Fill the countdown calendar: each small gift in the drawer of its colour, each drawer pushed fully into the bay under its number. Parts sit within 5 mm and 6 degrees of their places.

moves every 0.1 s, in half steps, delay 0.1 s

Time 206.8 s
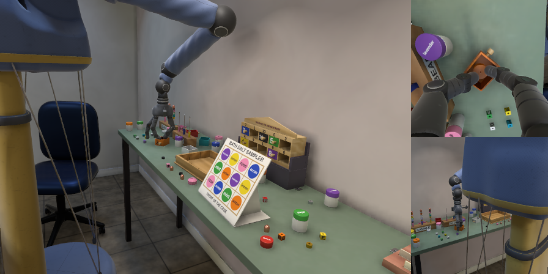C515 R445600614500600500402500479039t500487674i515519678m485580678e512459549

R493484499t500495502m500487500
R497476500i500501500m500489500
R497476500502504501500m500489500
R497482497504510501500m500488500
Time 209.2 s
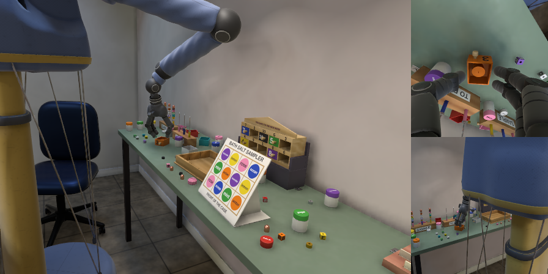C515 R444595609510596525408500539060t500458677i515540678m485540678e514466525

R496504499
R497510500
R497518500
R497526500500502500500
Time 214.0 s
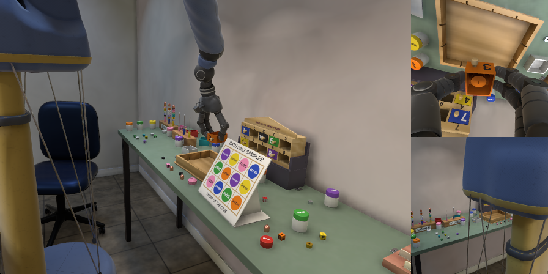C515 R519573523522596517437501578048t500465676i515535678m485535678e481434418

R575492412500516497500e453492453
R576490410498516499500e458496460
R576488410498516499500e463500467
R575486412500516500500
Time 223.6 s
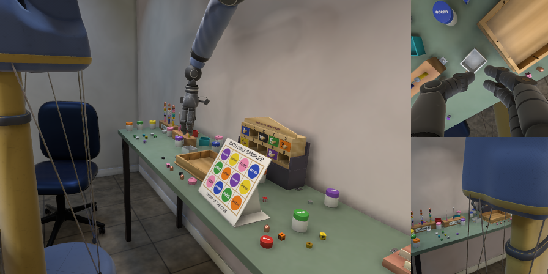C515 R479580575496600501491500400016t500480676i515518678m485519678e516443489

R429506597501446496500e515516634
R425506601501456496500
R423506603501470496500
R422508604501482498500
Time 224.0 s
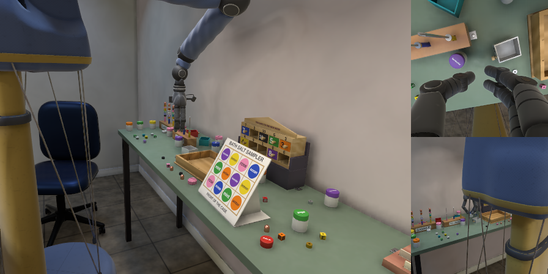C515 R462582598500600500530500405016t500480676i515518678m485519678e518447521

R422506607e482522635
R424506606500498500500e475522635
R424508606e469522630
R424512608
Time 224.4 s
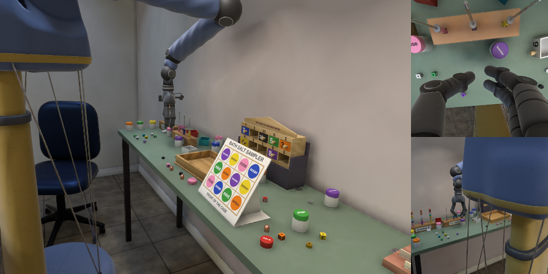C515 R446584621500600500533500406016t500480676i515518678m485519678e513452551

R426512610
R430514608
R437516606
R443520604e447520596
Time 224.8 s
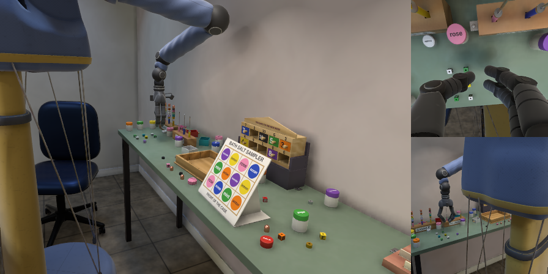C515 R432587645500600499533500406016t500480676i515518678m485519678e502458576

R457528599
R472532594
R489536579
R505534563
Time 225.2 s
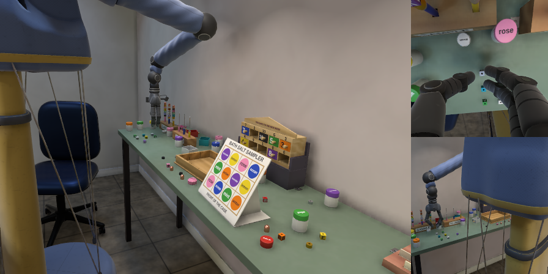C515 R426595665500600499533499406016t500480676i515518678m485519678e491462593

R514528540
R515518520
R509508508
hold
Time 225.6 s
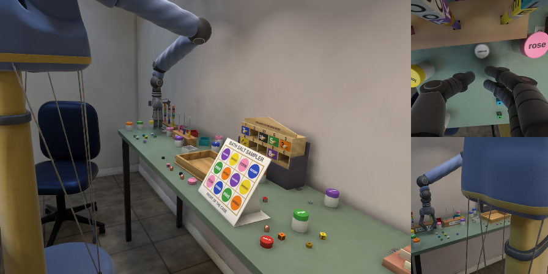C515 R429600671500600500533500406016t500480676i515518678m485519678e488465595

hold
hold
R500498500
R504498501
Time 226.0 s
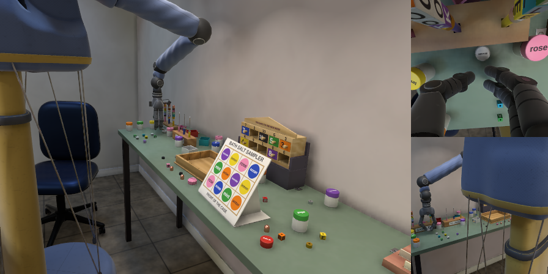C515 R429600671500600500533500406016t500480676i515518678m485519678e489465595

R506498502
R509498502
R509500502
R509500502
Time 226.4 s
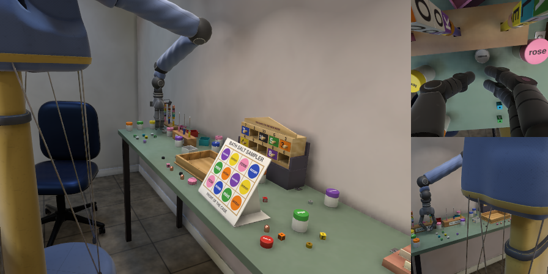C515 R431600671500600500533500406016t500480676i515518678m485519678e489465594

R509498502
R509498502
R507498504
R507500504
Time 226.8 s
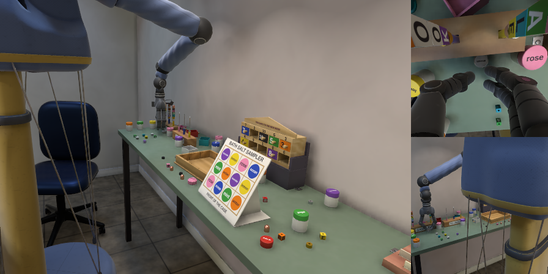C515 R433600671500600500533500406016t500480676i515518678m485519678e490465594

R507498504
R507498501
R509498502
R509500502
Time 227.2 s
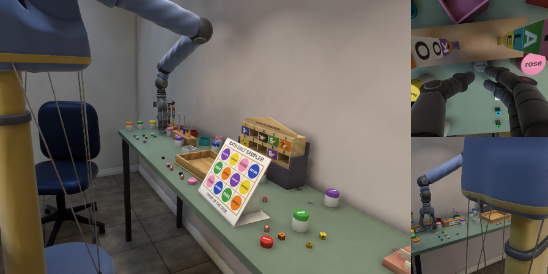C515 R435600672500600500533500406016t500480676i515518678m485519678e490464593

R507500504
R506500502501500498500
R504502501
R502506501
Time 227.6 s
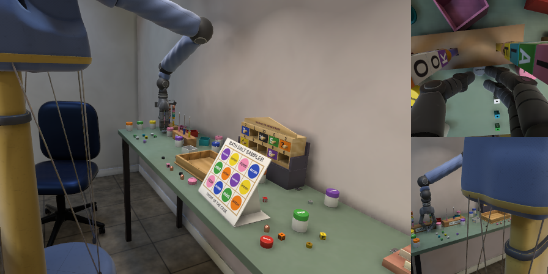C515 R437601672500600500533500406016t500480676i515518678m485519678e490464593

R499508502
R497508500
R496508499
R496510499
